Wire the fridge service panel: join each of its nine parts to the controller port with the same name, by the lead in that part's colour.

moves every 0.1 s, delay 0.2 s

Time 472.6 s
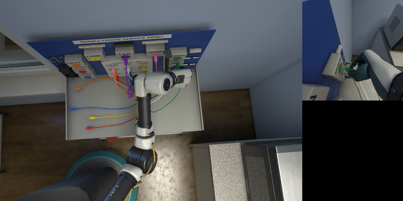C580 R534747331493583555599514491002t515535625i516558626m507545564r490542557l478541552e495742237

hold
hold
hold
R499498501499501500500
R499498502498501500500
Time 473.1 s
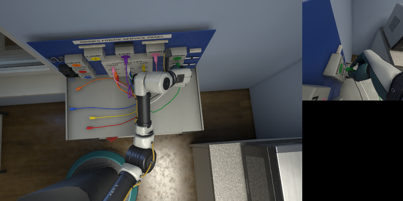C580 R534747331494583555598514490002t515535625i516558626m507545564r490542557l479541552e494742237

R498498503498501500500
R498498503
R499497503
R499497503
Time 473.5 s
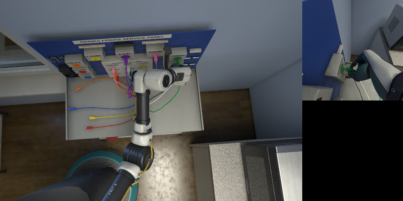C580 R534747332494584554598514489002t515534625i516558626m507545564r490542557l479541552e492741240

Rt502508498i501491497m500500501r500500501
R498499502t503510497i502490496r499500500
Rt503511497i502488496m500500499
Rt504513496i502487495r500501499l500500499
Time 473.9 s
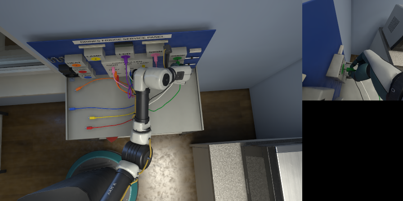C580 R534747333494584553598514488001t513535624i516558626m507545564r490542557l479541552e491740241

Rt504514496i502486495
Rt505515495i503484494r500501499
hold
R498498500
R498498497r500500499
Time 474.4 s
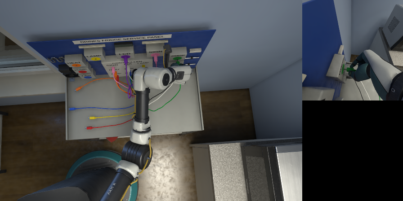C580 R534747333494584553598514488001t513536624i516557625m507545563r490543557l478541551e490740241

R498498495
R499497495
Rt502510497i501489496m500501499
Rt502507498i501493498
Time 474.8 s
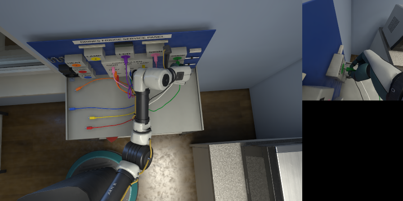C580 R534747333494584554598514488001t515535624i517557626m507545563r490543556l478541551e491740240

R499497499m500500501r500500501l500500501
R499497501i501493498
R499498503t501507498r500499501
R498498503
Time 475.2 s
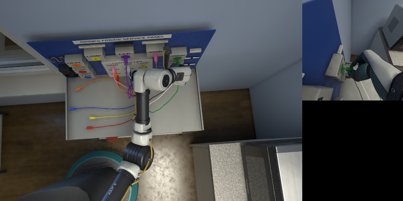C580 R534747332494584554598514488002t515535624i517558626m507545563r490543556l478541551e492741240

R498498502
R498498502t502508498i501490497
Rt503510497i502489496
R498499502t503511497i502487496m500500499r500501499
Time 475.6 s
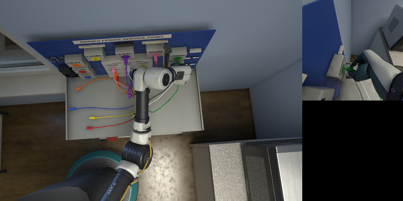C580 R534746333494584554598514488001t515535624i516558626m507545564r490542557l478541552e491740241

Rt503513496i502486495l501500499
Rt503514495i502485494
Rt504515495
R498499501
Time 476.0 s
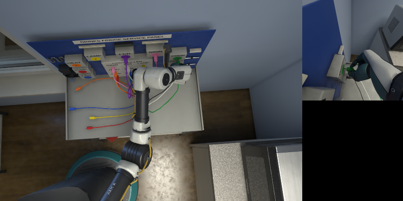C580 R534746333494584553598514488001t514535624i516558626m507545563r490543557l478541552e490740241

R498499499
R498499497500500499500
R498498496500500493500
R497498495501500487500t502513496i502487496
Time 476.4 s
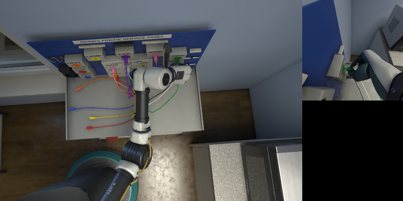C580 R534747333494584554598514488001t515536624i516557625m507545563r490543556l478541551e490740241

R495499496501500483500t501508498i501492498
R495498497502500481500t501507498i501493498
R494499497502500481500m500500501r500500501l500500501
R495500498502500483500
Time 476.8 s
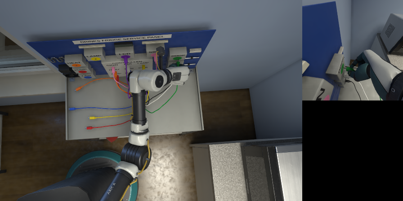C580 R534747333504584554599503488001t516535624i516557626m507545563r490543556l478541551e489744239

R496499499501500489500r500499501
R498499499501500493500
hold
hold
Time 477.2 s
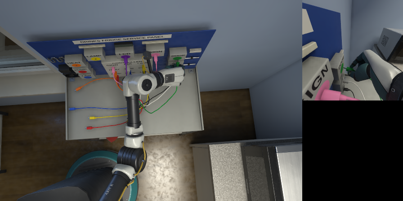C580 R533747332525579555597478488001t516535624i516558626m507545564r490543557l478541552e485750236

hold
hold
R500497498498494500500t500507498m500500501
R501496499496489500500
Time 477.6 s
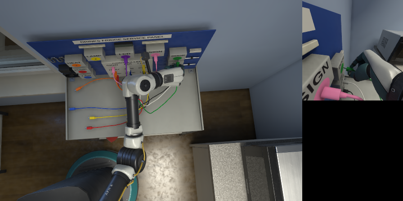C580 R533747332527578556596476488001t516535624i516558626m507545564r490542557l478541552e484751236

R502496500497491500500
R500497502
R499499503
R498498503
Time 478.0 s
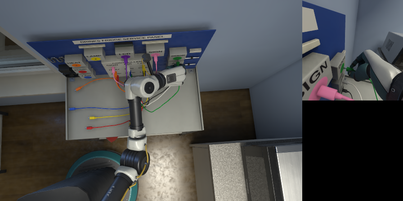C580 R534747332521580556597475499001t515535624i516558626m507545565r490542557l478541552e488750234

hold
hold
R499498499
hold
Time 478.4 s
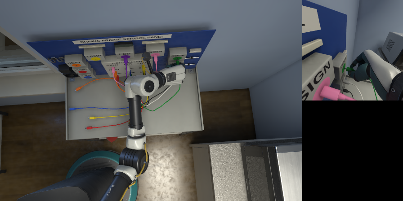C580 R533747334521580556597475499001t515535624i516558626m507545565r490542557l478541552e487750235

hold
hold
R499498501
R499498502
R499499503
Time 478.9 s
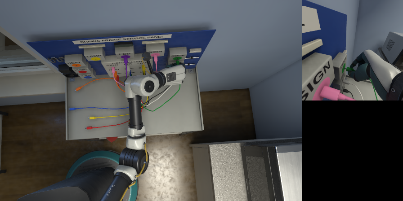C580 R533747334521580556597475499001t515535624i516558626m507545565r490542557l478541552e487750235

R499499503t501507498i501491497
R499499502t501505498m500500499
R499498501t500500501i500500501m499499509r500498509l501498508
R499498500
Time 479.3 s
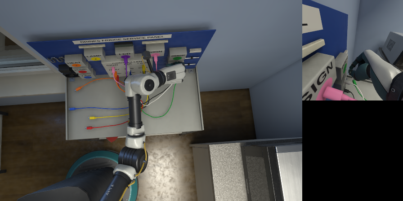C580 R533747335521580556597476499000t515540623i517552624m507545565r490542557l478541552e486749236

R499497500t500501501i500499501r500499507
Rt500503500i500498500m500500503
Rt500501500i500499500
Rt501507498i501493498m500500499r500500499l500500499
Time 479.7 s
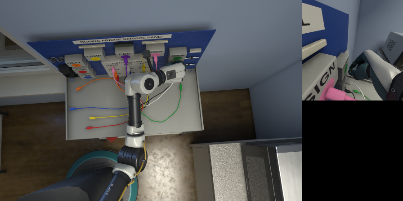C580 R533747336521580556597475499000t515539624i517553625m506544573r490540566l479539559e485749237

Rt501512496i502487495m500500497r500500497l500500497
Rt501513496l501500497
R499498497t501510496i502491496
R499498495t501502499i500499499m500500501r500500501l500500501
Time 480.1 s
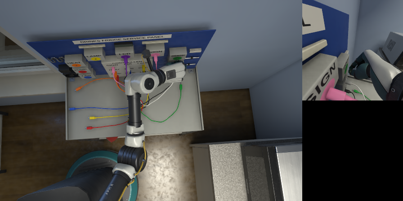C580 R533747336521580556597475499000t515541624i517551625m506544573r490540565l479539559e485749237

R500498492t500491500i499510500m500500502r500500502
R500497488t500487500i498514500m500500503
R502500484r500500502l500500502
R505505481501500501500
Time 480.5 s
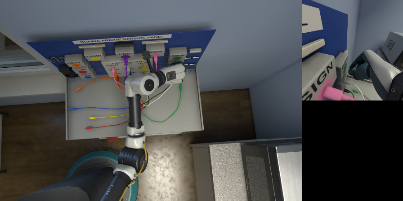C580 R533747334521580556597475499000t515538624i516555625m506544573r490540565l479539558e486749236

R511513478501501502500
R516521475502501502500
R520531473502501502500
R523539472502501503500
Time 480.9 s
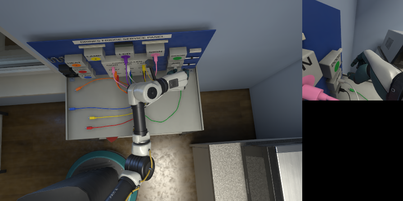C580 R537751327520580557597477498011t515528624i515565625m506544574r490540566l479539560e493752229

R524544474501501504500t500501500
R523549477502501504500
R518553483503501505500
R511555494504500506500
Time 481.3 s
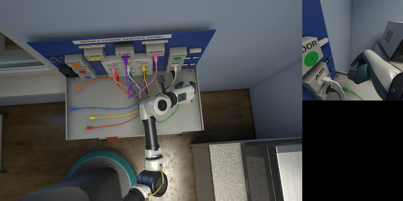C580 R546767317518579558598481496011t515529624i515565625m506544574r490540566l479539560e505753213

R501554506505498507500
R491552516506497508500
R484547520506497507500
R482540519505498506500
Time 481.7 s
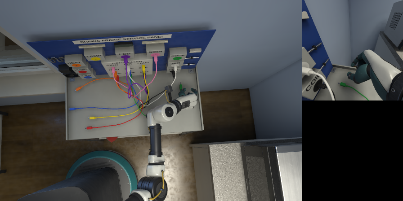C580 R549789316510577563599490496010t515529624i515565625m506544574r490540566l479539560e504756207

R485531513503498505500
R490522507502499504500
R494513503
R497507500501500501500
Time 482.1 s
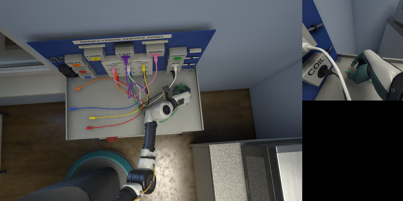C580 R544804323502574567600498498010t515529624i515565625m506544574r490540566l479539560e494761213

hold
R499499499
hold
hold
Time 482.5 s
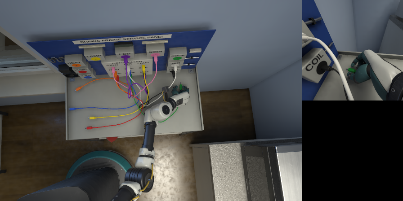C580 R542808324501573568600500499010t515529624i515565625m506544574r490540566l479539560e492762215

hold
R503504499500499500500
R506509499
R505513499
R502513500
R499510500
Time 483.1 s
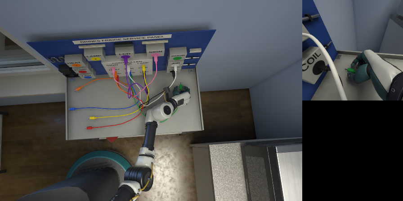C580 R544811324500573568600500500010t515529624i515565625m506544574r490540566l479539560e491761216

R499505499
hold
Rt500505499i501494499m500500498r500500499l500500499
R499502499500500500500t500511497i501488497m500500497r500500497l500500497
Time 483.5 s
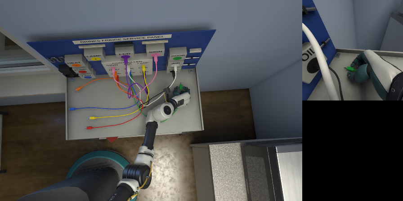C580 R544814324500573569600500500010t516530624i515565625m506544574r490540566l479539560e489761219

Rt501513497i502486496m500500497l501500497
Rt500510497m500500497r500500497
R499500498t499501500i500499500m500500497r500500497l501501497
Rt498498501i499502501m500500497
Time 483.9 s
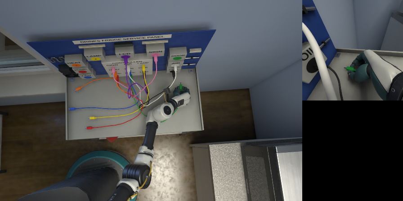C580 R545815324500572569600500500001t517535623i516559624m506544571r490540564l479539557e489761219

Rt498497501m500500497r500500497
R499501499t498497501i499503501m500500499r499501499l500500499
R499503499m500500501r499501500l500500501
Rt498499500i499501500m500500502r500501502
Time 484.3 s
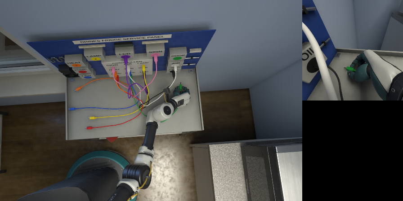C580 R544815324500572569600500500003t517534623i516559624m506544568r491540560l479540555e489761219

Rm500500502r500500502l500499502
Ri499502501m500500502r500500502l500499502
Ri500502501
Rr500500501
Rt499501500i500501500m500500501r500500501
Rt498506499i500496499
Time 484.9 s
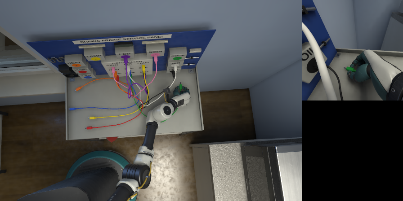C580 R544815324500572569600500500003t517533623i516559624m506544571r490541563l479539557e489761219

R499502499t499511497i501491497m500500497r500501497l500501498
Rt499512496i501489496r500500497l501501498
Ri501489496r500500497l501501498
Rt499511497m500500497r500500497l501501498
R499501498m500500497l500500498
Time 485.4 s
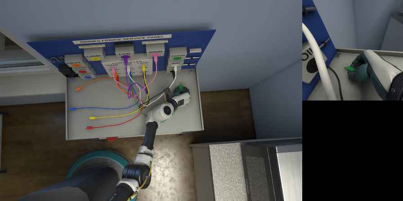C580 R545815324500572569600500500001t517535623i516559624m507544569r490541561l479540556e489761219

R498499498m500500497r500501497l500500498
R499496498
R499490498i502489496m500501497r500501498l500501498
R499485499t499508497i501491497
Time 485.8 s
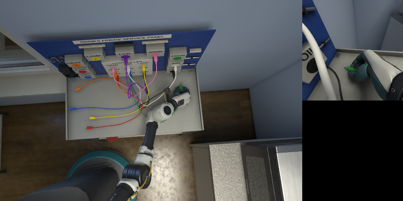C580 R545815324500572569600500500000t517536623i516559624m507544566r490541559l479541554e489761219

R499487499t500504499i501495499r499501498
R499492499t500502499i500497499r499501499
Rm500500501r500501500
Rt501504499i501495499r500500501l500500501
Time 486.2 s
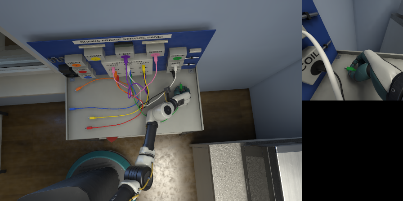C580 R545811324500573569600500500002t515535624i516559624m507545563r490542556l478541551e491761217

Rt501505499i501496499m500500502
R499497499
hold
hold
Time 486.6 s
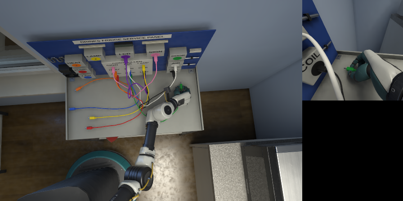C580 R545811324500573569600500500002t516535624i516559625m507545564r490542557l478542552e491761217

hold
R500494497500500499500
R503489494
R507479490501501498500
R510470485500502497500
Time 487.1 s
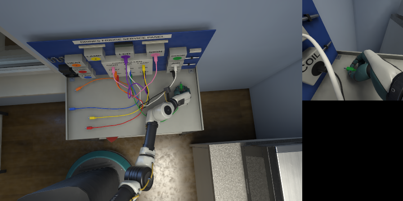C580 R545810324500573569600500500002t516535624i516559625m507545565r490542557l478542552e491761216

R512458481500503496500
R512449478499503496500
R506443482499503497500t501506498i500494498
R498441489498503497500t502508498i501493498m500500499l501500499
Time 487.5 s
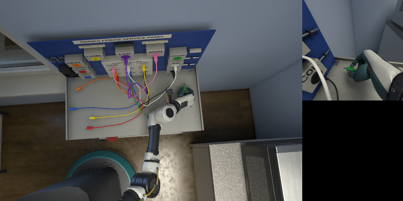C580 R549800319505573569600496497002t516535624i516559625m507545565r490542557l478542552e499760208

R489441499499502497500t502509497i501491497r500501499
R482443508499501497500t501510497i501490497m500500498
R477444516500500498500t501511496i502488496l500500499
R474447519501500499500t500507498i501493498
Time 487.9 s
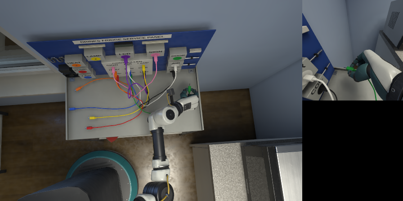C580 R550780313510573567600492494001t516535624i516559625m507545564r490542557l478542552e511752203

R473454521t500504499i500496499
R474459521501499499500m500500501r500499500l500500501
R477467521r500499501
R483476519i501495499m500500502
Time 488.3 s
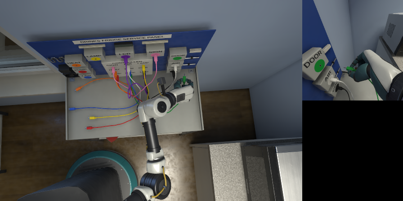C580 R540757321512573568599490494002t516535624i516559625m507545563r490543556l478542551e506752213

R490487515
R495494511
R499498506
R499498502501500500500
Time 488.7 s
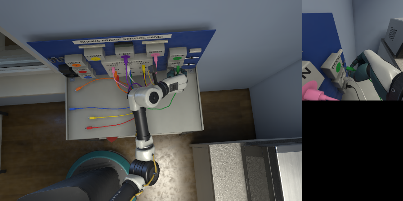C580 R533748328512572568599489494002t516535624i516559625m507545564r490542557l478542552e496752225

R499498500
hold
hold
hold
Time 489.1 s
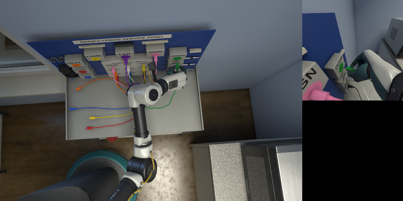C580 R533748331512572568599489494002t516535624i516559625m507545565r490542557l478542552e495752227

hold
hold
hold
hold
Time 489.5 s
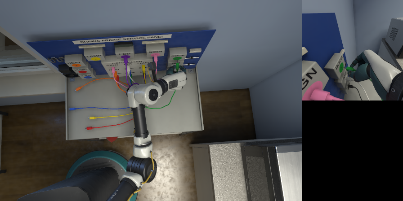C580 R533748331512572568599489494002t516535624i516559625m507545565r490542557l478542552e494752227

hold
Rt501506498i501494498
hold
hold
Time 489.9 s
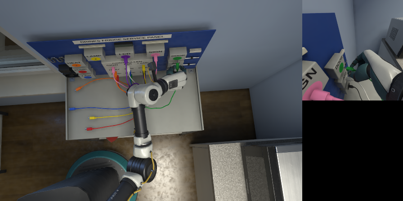C580 R533748331512572568599489494002t516535624i516559625m507545565r490542557l478542552e494752227

R500498500499497500500t501508498i501492498
R501498501499494500500t501509498m500500499r500500499
R501497501499495500500r500501499l501500499
R500498500i501491497m500500498
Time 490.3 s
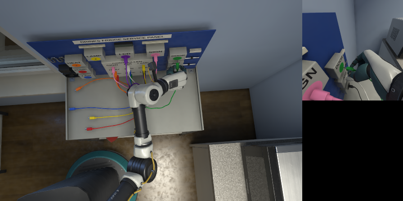C580 R533748331510572568599489497001t517535624i516559625m507545565r490542557l478542552e495752227

hold
hold
hold
R499498499
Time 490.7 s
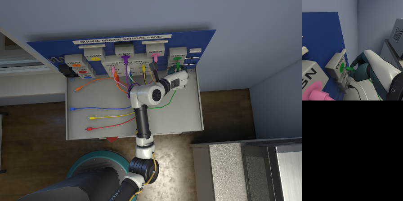C580 R534748331508573568599489500001t517536624i516559625m507545563r490543556l478542551e497751226

hold
R499497501497501499500
R498496502495502499500
R497496504
R497498504498500500500
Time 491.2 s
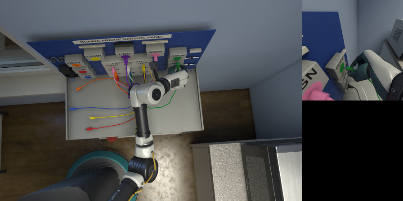C580 R534747332509575566599489500001t517535624i516559625m507545563r490543556l479542551e496751227

R499498503
R499498502500500500500
R499498501
R499498501t501510497i501490497
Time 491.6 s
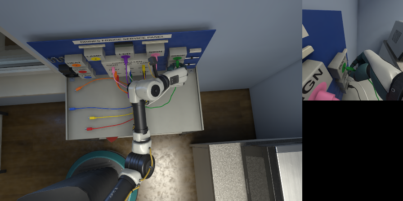C580 R533747333509576564599489499001t516535624i516559625m507545563r490543556l479542551e493750231

R499498501t502512496i502488496
Rt502514495i502486495
Rt503516494i503484494
Rt503518493i503482492
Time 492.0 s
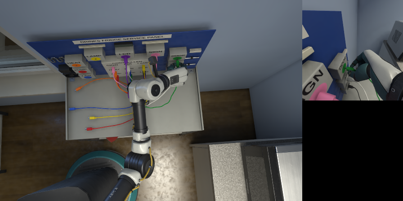C580 R533747334509576564599489499001t516536624i516559625m507545563r490543556l479542551e492750231

Rt503519492i504480491
R499498501t504525489i505475488
R499498502t504527488i505474487
R498497504500501500500i504473487
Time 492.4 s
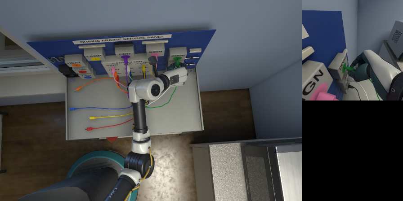C580 R533747334509576564599489499000t516537624i517558625m507545563r490543556l479542551e492750231

R497498506501503500500
R496498507501505500500
R495500508501506499500
R495501506
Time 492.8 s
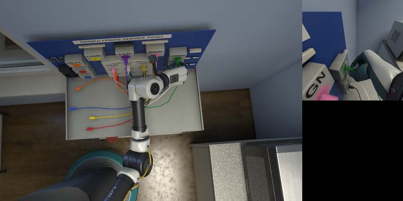C580 R533747335511576564599489496000t514537624i516558625m507545563r490543556l479542551e491749233

R496501505501502500500t508526488
R498503505
R498503505
R498502504
